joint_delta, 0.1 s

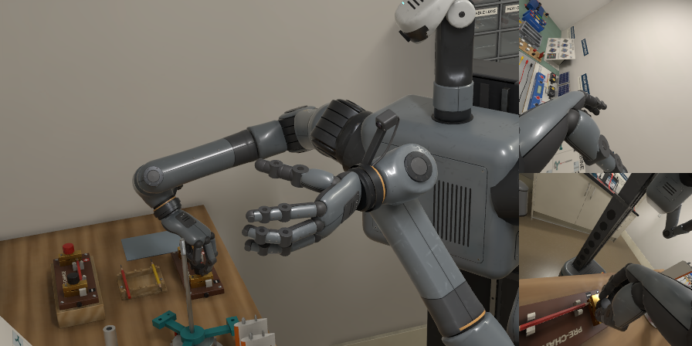R joints -51 54 40 99 100 -104 -126, 118 -579 843, 1 0 -100, -15 99 0, 14, tips 17 31 123, 25 61 124, 6 62 125, -13 42 57. L joints 41 14 -33 134 -12 -80 143, 527 -11 1339, 59 -79 17, -81 -55 23, 96, tips 17 13 122, 29 -106 123, 6 -107 125, -18 -107 121. Torso joints 669. Base. Camera 1266 660 1819, -68 -61 -41, -65 76 -6

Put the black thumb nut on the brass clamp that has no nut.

R478420564515528583697486t502520493i499491497m500489496r500499500 L501500500500500499500500
